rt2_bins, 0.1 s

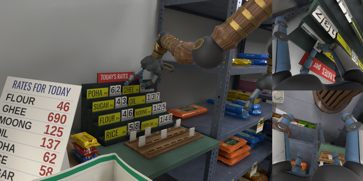R 399 79 181, 0 0 -100, 0 100 0, 195, tips 0 -110 179, 109 0 179, 0 109 179, -109 0 179. L 796 561 230, 42 24 -88, -76 -44 -48, 12, tips 0 14 179, 129 0 171, 0 -18 180, -127 0 171. Base. Camera -397 847 436, 96 -20 -20, -19 -98 7

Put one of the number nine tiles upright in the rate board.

0 128 128 128 128 128 128 0 128 128 128 128 128 128 128 128 128 128 128 128 122 124 131 130 130 124 234 128 129 128 131 128 126 128 128 127 125 128 125 128 128 128
